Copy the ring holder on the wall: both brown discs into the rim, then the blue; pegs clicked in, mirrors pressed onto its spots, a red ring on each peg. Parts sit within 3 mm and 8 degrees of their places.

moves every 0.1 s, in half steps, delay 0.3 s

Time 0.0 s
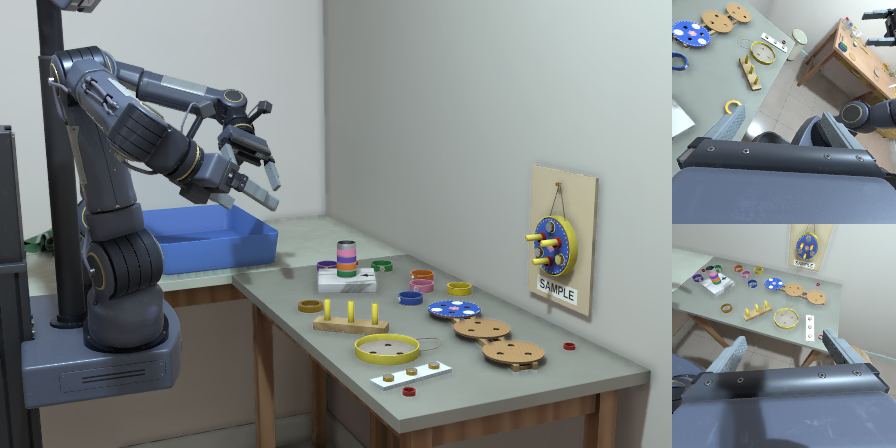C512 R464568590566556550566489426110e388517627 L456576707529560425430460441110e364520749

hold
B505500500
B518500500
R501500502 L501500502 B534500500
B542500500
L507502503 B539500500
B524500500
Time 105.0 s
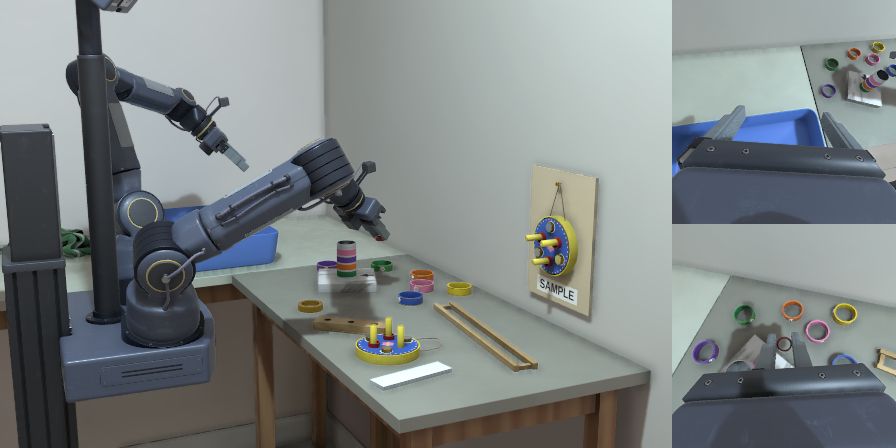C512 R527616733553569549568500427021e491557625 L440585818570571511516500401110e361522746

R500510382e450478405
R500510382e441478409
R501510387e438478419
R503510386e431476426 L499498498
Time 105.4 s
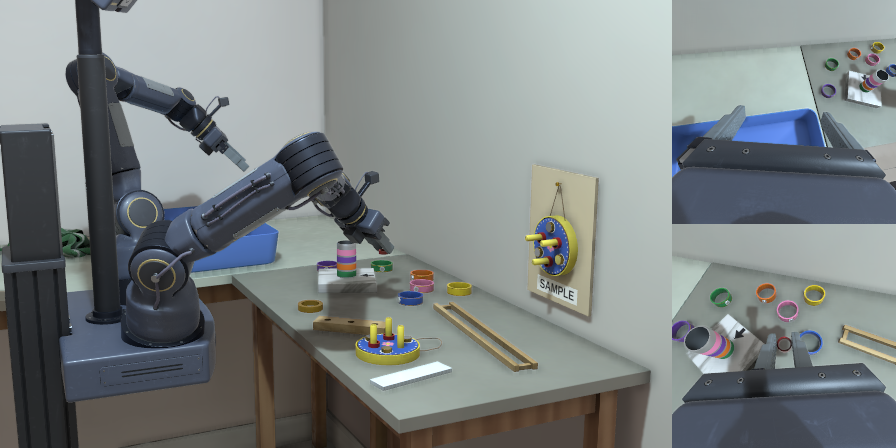C512 R527618710553569549568500427021e482553605 L440585818570571511516500401110e361521746

R502510384500502500500e424476434
R500510385e421478443
R502510384e422480448
R502510384e426492447
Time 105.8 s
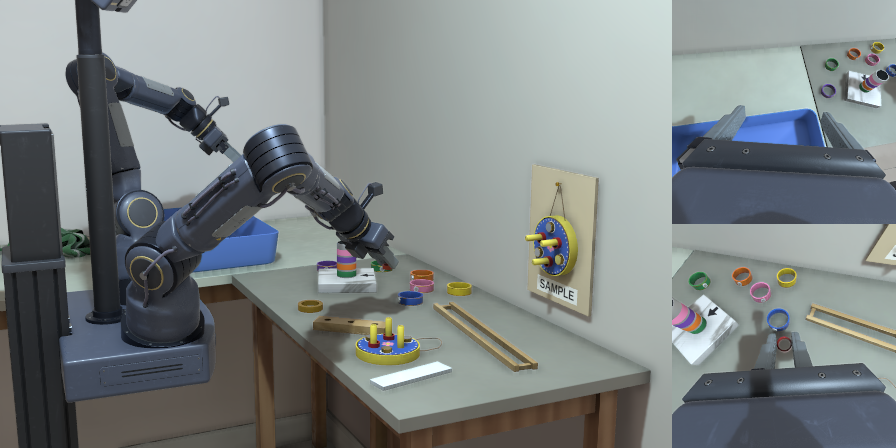C512 R528620689553569549568500427021e472549592 L440584818570571512516500401110e361521746

R503510383e431518433
R501510387e436548420
R502512381500502500500e434572410
R500512385
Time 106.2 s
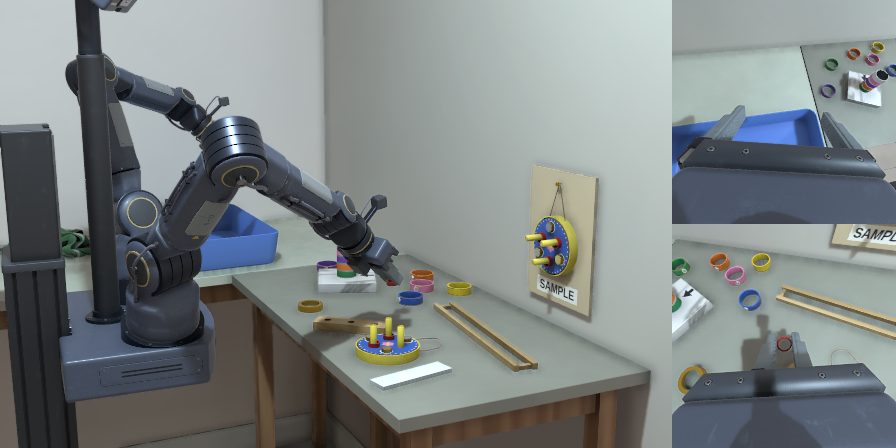C512 R528622665553569549567500426021e456545580 L440584818570571512516500401110e361521746

R500510392
R501508404
R501506428
R500504451
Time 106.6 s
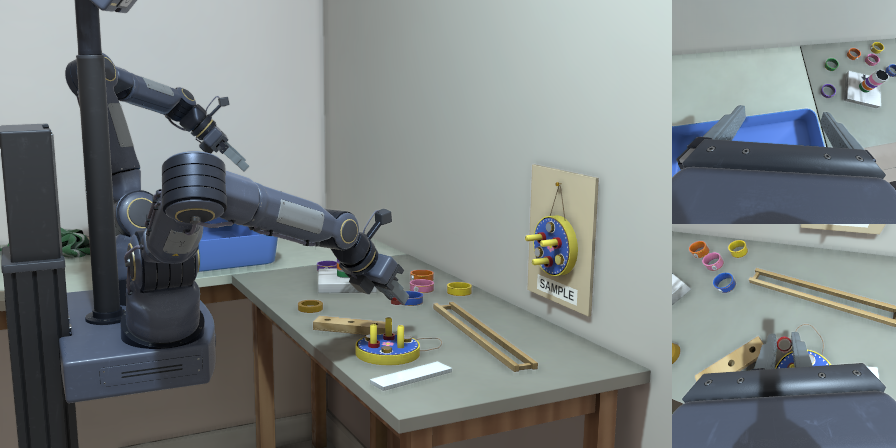C512 R528625639554569549566501425021e439562560 L440584818570571512516500401110e361521746

R500502476
hold
hold
hold
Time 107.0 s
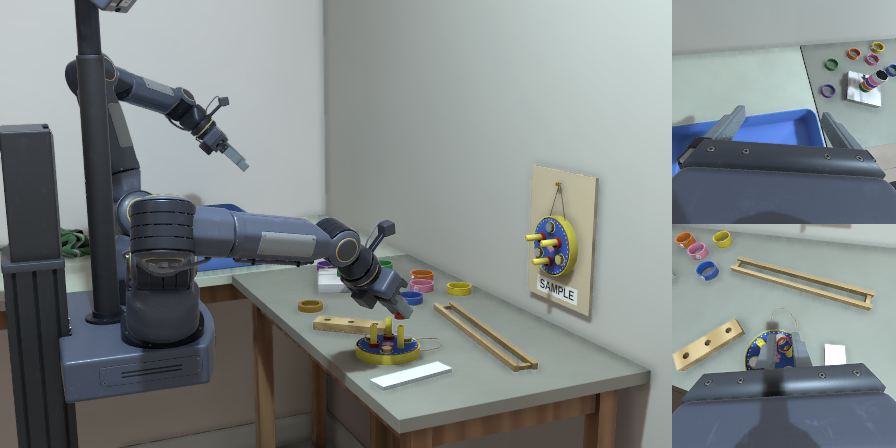C512 R529626625554569548567501425021e433571554 L440584818570571512516500401110e361521746

hold
R498500501
R498500504
hold
R500500503
hold
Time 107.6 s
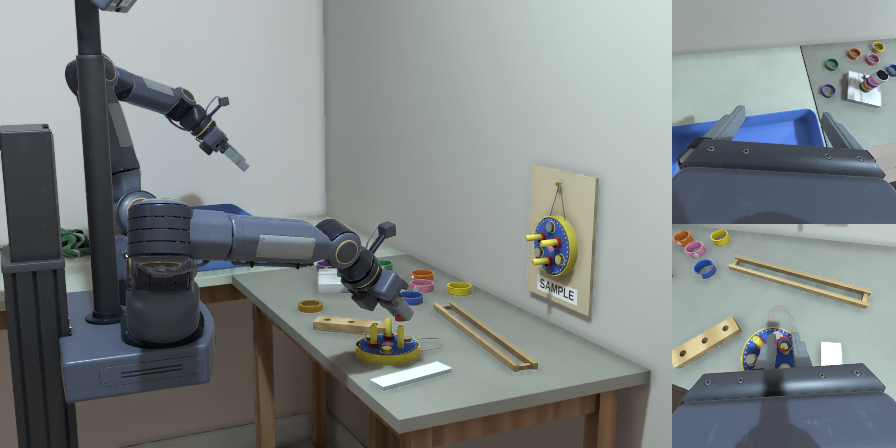C512 R529626625554569548567500425021e433571554 L440584818570571512516500401110e361521746

hold
R497508500
R497520500
R498532501
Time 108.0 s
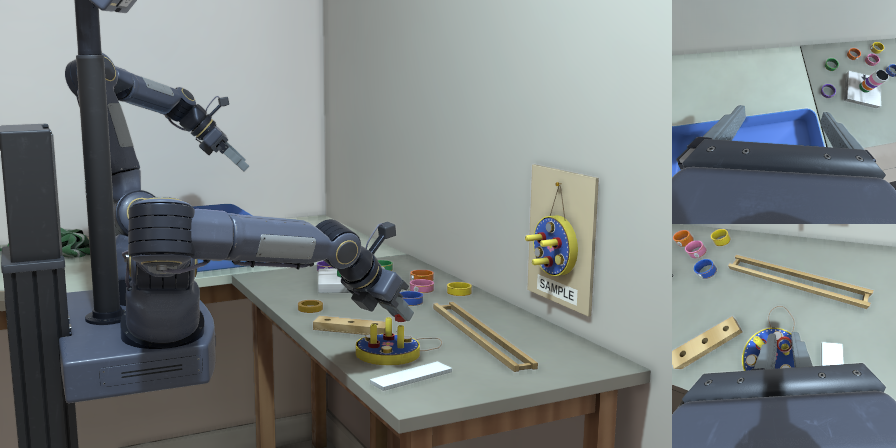C512 R529627625554569548567500425021e433571555 L440584818570571512516500401110e361521746

R498538501
R498540501
R497538500
R499530498
